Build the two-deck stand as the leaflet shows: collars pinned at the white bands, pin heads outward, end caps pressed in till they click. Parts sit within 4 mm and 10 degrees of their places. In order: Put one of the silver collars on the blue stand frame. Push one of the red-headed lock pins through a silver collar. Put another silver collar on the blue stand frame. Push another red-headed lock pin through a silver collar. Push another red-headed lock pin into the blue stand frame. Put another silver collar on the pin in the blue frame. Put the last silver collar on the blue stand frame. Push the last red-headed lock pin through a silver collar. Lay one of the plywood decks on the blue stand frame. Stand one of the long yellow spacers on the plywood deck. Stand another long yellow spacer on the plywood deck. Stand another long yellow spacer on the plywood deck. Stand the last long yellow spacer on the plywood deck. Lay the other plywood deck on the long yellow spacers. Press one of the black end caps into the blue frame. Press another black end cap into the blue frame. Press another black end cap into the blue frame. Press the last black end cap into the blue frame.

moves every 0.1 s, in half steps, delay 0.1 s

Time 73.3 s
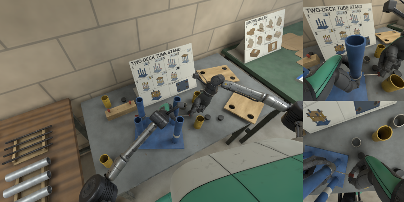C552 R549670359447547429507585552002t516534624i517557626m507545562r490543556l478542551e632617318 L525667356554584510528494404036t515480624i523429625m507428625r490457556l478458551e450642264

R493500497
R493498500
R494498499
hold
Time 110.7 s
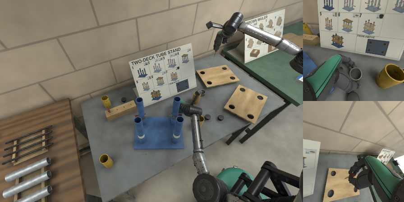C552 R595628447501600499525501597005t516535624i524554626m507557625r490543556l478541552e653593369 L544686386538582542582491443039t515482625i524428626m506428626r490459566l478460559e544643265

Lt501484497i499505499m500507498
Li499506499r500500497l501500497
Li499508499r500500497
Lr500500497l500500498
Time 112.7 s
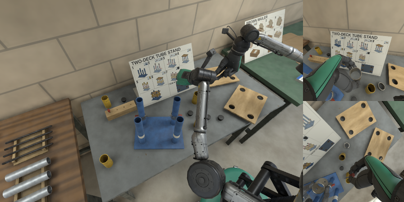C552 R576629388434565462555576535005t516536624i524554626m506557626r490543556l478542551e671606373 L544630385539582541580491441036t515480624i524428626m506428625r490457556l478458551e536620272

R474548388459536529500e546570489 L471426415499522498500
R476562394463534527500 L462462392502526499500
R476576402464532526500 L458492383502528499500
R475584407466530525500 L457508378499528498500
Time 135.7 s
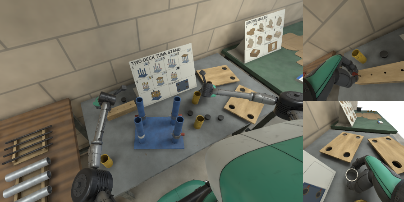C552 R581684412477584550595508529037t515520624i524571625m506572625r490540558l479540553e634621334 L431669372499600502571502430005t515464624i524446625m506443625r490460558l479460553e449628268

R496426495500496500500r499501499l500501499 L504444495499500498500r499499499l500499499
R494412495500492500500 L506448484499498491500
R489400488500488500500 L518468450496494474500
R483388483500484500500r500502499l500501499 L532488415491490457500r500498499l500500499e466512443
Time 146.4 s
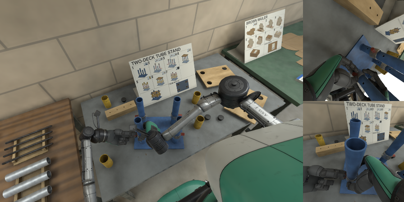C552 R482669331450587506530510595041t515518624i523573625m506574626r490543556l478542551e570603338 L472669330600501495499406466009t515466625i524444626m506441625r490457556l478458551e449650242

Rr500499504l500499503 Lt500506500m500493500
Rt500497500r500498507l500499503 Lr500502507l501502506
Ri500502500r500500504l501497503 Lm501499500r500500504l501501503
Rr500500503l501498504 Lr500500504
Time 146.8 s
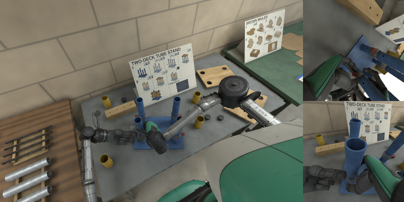C552 R482669331450587506530510595054t515512624i523580625m506582626r490541560l478541554e570603338 L472669330600501495499406466025t515473625i524433626m506433625r490459560l478460554e449650242

Rr500500502 Ll500500502
Rr500500502 Lr500500502
Rl500500502 Lr500500502
R500500500r500500501 Ll501500502
Rr500499501 Lr500501501
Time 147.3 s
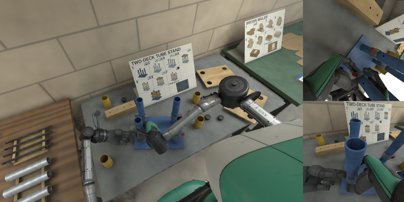C552 R481669331450587506530510595055t515512624i523581625m506582626r490541565l478539559e570603338 L472669330600501495499406466026t515474625i524433626m507433625r490459565l478461558e449650242

hold
R502488499r500499501 L490500500
R504470499 L473500500
R507454500 L464490498
R507448500 L464478498
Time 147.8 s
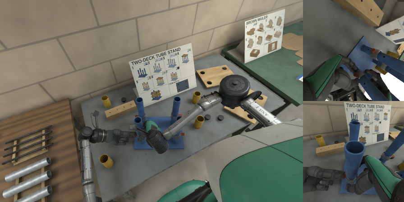C552 R482667330450587506530510595055t515512624i523581625m506582626r490540566l478539559e571602339 L470669330600501495499406466026t515474625i524433626m507433625r490460566l479461559e449649243

R504440499 L468454501500498500500
R504428499 L474426501
R506412498 L481406491500498500500i500501500
R506398498 L489396478500494500500
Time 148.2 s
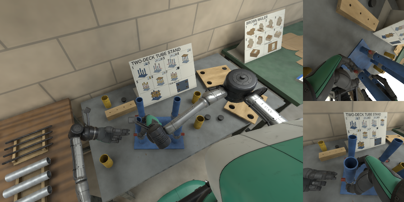C552 R483653330450587506530510595055t515512624i523581625m506582626r490540566l478539559e573595340 L462659331600501496499406466026t515474625i524433626m507433625r490460566l479461559e446645244

R504390499 L500396456502484499500
R504388499 L513402429502474499500
R515402521502490499500t500506500i500494500m500494500 L523408412502468499500
R530428562502472499500t500511500i500489500m500488500 L528408406502468499500
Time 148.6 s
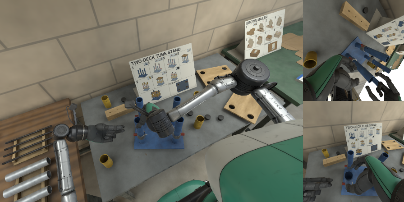C552 R484629331450586506529510595055t515512624i523581625m506582626r490540566l478539559e576585339 L462638321600501508504406466025t515474625i524433626m507433625r490460566l479461559e441642232

R542454593500460500500t500512500i500488500m500487500 L532412411499470498500
R548470604498458501500t500510500i500495500m500494500 L532418418499472498500
R539480592498462501500t500503500i500496500m500496500 L526432430500476497500
R527484565500472500500t500499500i500499500 L516450447500484497500
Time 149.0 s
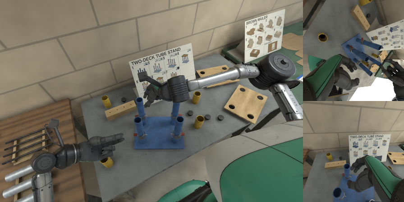C552 R493618347450587493504510599030t515524625i523569625m506569626r490540566l478539559e597584343 L468619302595501532512406468025t515474625i524434626m507433625r490460566l479461559e441639207

R514490537503484500500t501503499i500496500m500495499r500500499 L508470467500492497500
R504496516t500502500i500498500m500499500r500501500 L502488486
R501500504500498500500t501504499m500498499 L499498498500500500500
Rt500501500m500501500r500500501 L498498501500500500500
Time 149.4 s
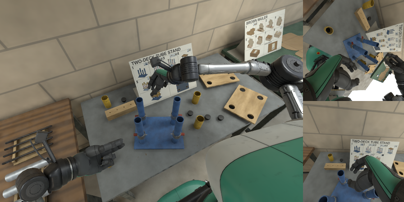C552 R497616356452587487490509599025t515526624i523566625m506566625r490540566l478539559e606586343 L470612295591501540515406469025t515474625i524434626m507433625r490460566l479461559e443641202

hold
Rt500499501 B500498500
B500490500
B499478500
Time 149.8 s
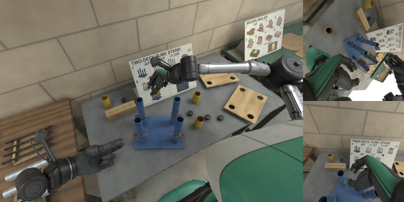C552 R497616356452587487490510599024t515527624i523566625m506566625r490540566l478539559e607587343 L470612295591501540515406469025t515474625i524434626m507433625r490460566l479461559e443641202

B499467499
B499457499
B499450499
R504500502 B498445499
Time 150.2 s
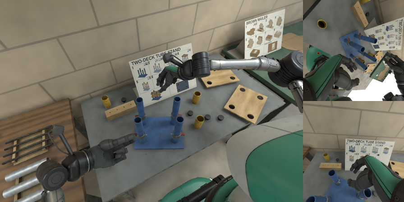C552 R509616362452587487490510599024t515527625i523566625m506566625r490540566l478539559e619586349 L482612301592501540514406469025t515474625i524434626m507433625r490460566l479461559e456641208

B498443499
L502500499 B498443500
B499445499
B499449499
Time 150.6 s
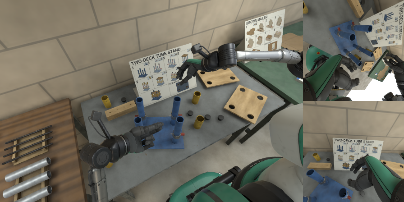C552 R530616371452586487490510599024t515527625i523566625m506566625r490540566l478539559e642587359 L502612310592501540514406469025t515474625i524434626m507433625r490460566l479461559e478641218

B499457499
B499466500
B499477500
B499489500
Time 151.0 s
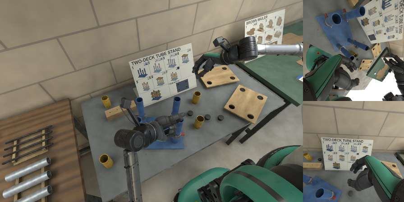C552 R551616381451586487490510599024t515527625i523566625m506566625r490540566l478539559e660587366 L524612319592501540515406469025t515474625i524434626m507433625r490460566l479461559e495641226

hold
hold
hold
hold
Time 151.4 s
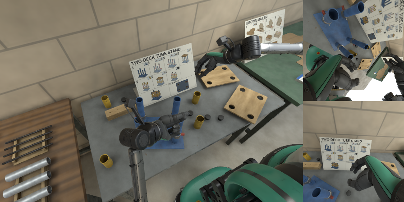C552 R552616381452587487490510599024t515527625i523566625m506566625r490540566l478539559e662587367 L525612320592501540514406469025t515474625i524434626m507433625r490460566l479461559e498641227

hold
hold
hold
R519510506494502499500 L507476513491500509500
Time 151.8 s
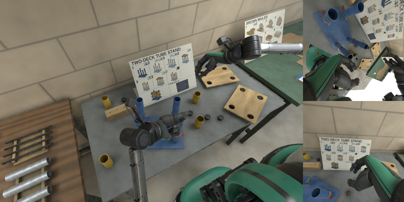C552 R553616381451586487491510599024t515527625i523566625m506566625r490540566l478539559e662587367 L526612320592501540514406469025t515474625i524434626m507433625r490460566l479461559e498641227

R539520514490506497500 L518456524482502516500
R543520516490506497500 L526460526483502514500
R538518512492504499500 L528474522488500511500
R531516509492504499500 L524482517490500510500
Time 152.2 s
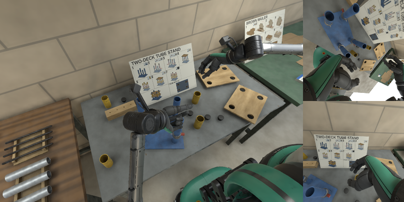C552 R558618383452586484493514599024t515527625i523566625m506566625r490540566l478539559e667588367 L528607323592511538521405477025t515474625i524434626m507433625r490460566l479461559e489625230

R529516509492504499500 L523484515490500510500e480436517
R530516511493504497500 L524482517489500508500
R535518512493504497500 L530482521489500508500
R556528519486506498500 L558488532485500511500
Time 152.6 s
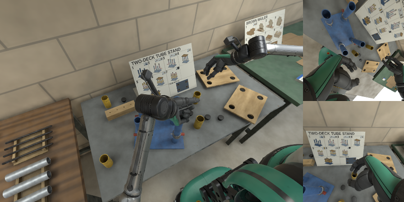C552 R565622384452586481496520598024t515527625i523566625m506566625r490540566l478539559e673591366 L534603327590521537529405484025t515474625i524434626m507433625r490460566l479461559e484612234

R581542528479510495500 L593494544482500516500
R599550535475512493500 L613494551480502520500
R605554536475512493500 L620492554478502521500e524450653
R605556536474512494500 L620496554477500519500e532414627
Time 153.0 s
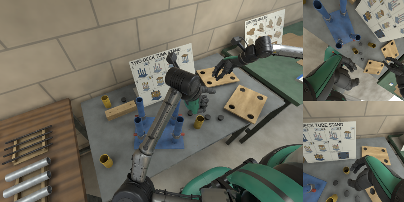C552 R582631389453584472504534594024t515527625i523566625m506566625r490540566l478539559e686596362 L551602335587537532540408497025t515474625i524434626m507433625r490460566l479461559e485614264

R606556535474512494500 L618502551478500518500e543408612
R605556533475514493500 L610524547482500516500e555434601
R603556534475514493500 L603548544487500512500e561470589
R603554537475512493500 L588572537492500506500
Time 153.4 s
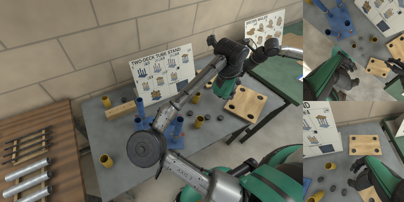C552 R605643396453579461515551585024t515527625i523566625m506566625r490540566l478539559e700600354 L577605345580555524554416512025t515474625i524434626m507433625r490460566l479461559e495597290

R605556536474512491500 L574594528497500502500
R603556534473514493500 L562606522
R603556534474514494500 L558610520
R603556534475512493500 L557612518499500498500
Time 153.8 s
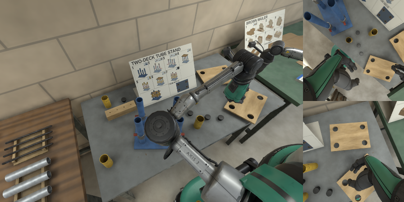C552 R629656403451572450525566571024t515527625i523566625m506566625r490540566l478539559e706602349 L594624352578559522557419515025t515474625i524434626m507433625r490460566l479461559e505601302

R603556534475512493500 L557612518
R601554534477512495500e490506510 L558612520
R593550529478512494500 L558610520502500499500
R575538525484510494500 L554606517
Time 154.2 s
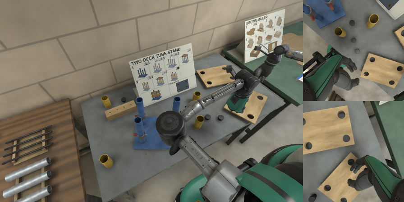C552 R649666408449564443533576556024t515527625i523566625m506566625r490540566l478539559e706605349 L606645355578559521557420515025t515474625i524434626m507433625r490460566l479461559e514612307

R552530517489506495500 L551600515
R529516509493504497500 L541580512
L529558509
R502498499 L515534504
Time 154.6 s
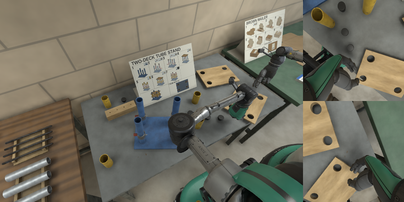C552 R664674413447558439538581544024t515527625i523566625m506566625r490540566l478539559e703607351 L619669359578559521557419515025t515474625i524434626m507433625r490460566l479461559e524622311

hold
hold
hold
R500500500
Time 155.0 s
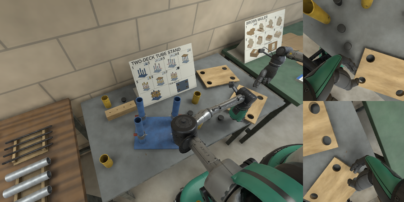C552 R664674413447558439538581544024t515527625i523566625m506566625r490540566l478539559e703607351 L620673360578559521557419515025t515474625i524434626m507433625r490460566l479461559e526624311

L500500500
R500500500
R501500502
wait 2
R500516497502500499500 L504520499
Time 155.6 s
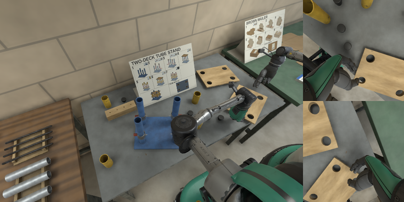C552 R664674413447558439538581544024t515527625i523566625m506566625r490540566l478539559e702607352 L621673360578559521557419515025t515474625i524434626m507433625r490460566l479461559e526624311

R502534496 L504540499
R502542496 L504546499
R500540497 L503542500
R496532495 L506528505
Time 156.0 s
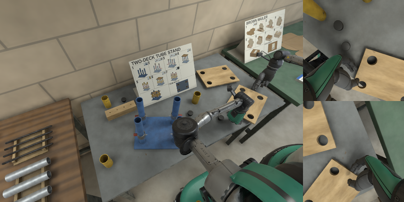C552 R665680412447559439539581544024t515527625i523566625m506566625r490540566l478539559e702608352 L621680360578559521557419515025t515474625i524434626m507433625r490460566l479461559e527627310

R493524490 L509514513
R491512487 L513506515
R490504483 L514502517e518494512
R488502484 L514502517
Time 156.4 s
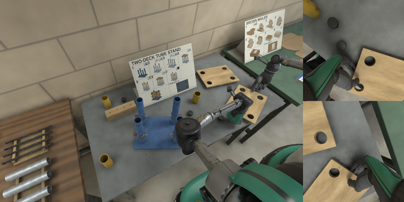C552 R663685410447559439539580545024t515527625i523566625m506565625r490540566l478539559e702610352 L624684363578558521556419515024t515474625i524434626m506435625r490460566l479461559e530629311

R487502485m500502501 L513500515
Rm500503501 L508500511m500497501
Lm500496501
hold
